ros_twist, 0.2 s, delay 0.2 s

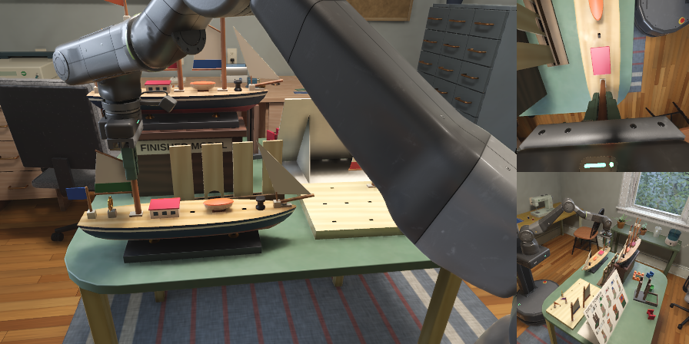R 601 423 197, 0 1 -100, -100 6 0, 11. Base. Camera -97 303 524, 88 -18 -44, -19 -98 2

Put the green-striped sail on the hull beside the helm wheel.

twist: {linear: {x: 0.000, y: 0.000, z: 0.000}, angular: {x: 0.00, y: 0.00, z: 0.00}}
gripper: {position: 0.034}
cmd_vel: {linear: {x: 0.000, y: 0.000}, angular: {z: 0.00}}
